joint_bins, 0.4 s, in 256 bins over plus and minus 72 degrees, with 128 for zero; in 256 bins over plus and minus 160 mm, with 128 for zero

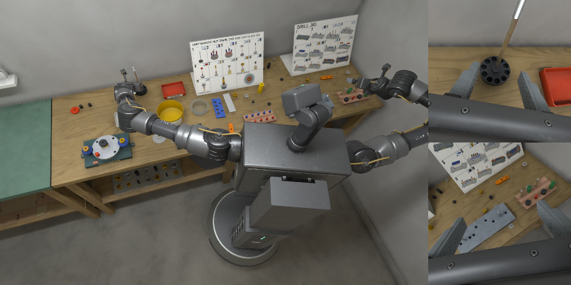R joints 139 69 -122 134 -69 -24 -25, 526 -419 352, 77 -7 -64, -8 -100 0, 110. L joints 76 76 -104 59 -14 14 -88, 592 756 122, 76 6 -64, 9 -100 0, 60. Torso joints 746. Base. Camera -361 281 1244, 48 -1 -88, 7 -100 4

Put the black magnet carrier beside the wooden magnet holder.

128 128 128 129 128 128 128 255 127 117 129 111 127 133 129 63 128 128 128 128
